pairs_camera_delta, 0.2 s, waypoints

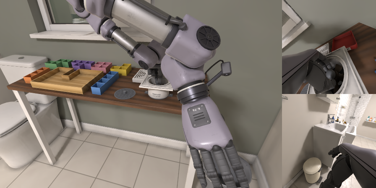R 179 133 338, 46 79 41, -11 51 -85, 96, tips 15 -12 123, 26 105 124, 5 106 125, -16 106 122, -40 102 103. L 88 -59 796, 3 86 51, 0 51 -86, 31, tips 14 -23 124, 22 -68 125, 5 -70 125, -12 -42 59, -28 -40 53. Base. Camera 427, -3 -86 -51

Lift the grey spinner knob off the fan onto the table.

R: position x=+0 y=+0 z=+0 rotation rx=+0.0 ry=+0.0 rz=-0.1 thumb thumb_x=+0 thumb_y=+0 thumb_z=+0 | L: position x=+1 y=+0 z=-1 rotation rx=+1.3 ry=+26.9 rz=+15.4 grip=+1 thumb thumb_x=+0 thumb_y=-1 thumb_z=+0 index index_x=+1 index_y=-3 index_z=+1 middle middle_x=+0 middle_y=+0 middle_z=+1 ring ring_x=+0 ring_y=+2 ring_z=+6 little little_x=+0 little_y=+1 little_z=+4 | base forward=+0 left=+0 turn_left=+0.0
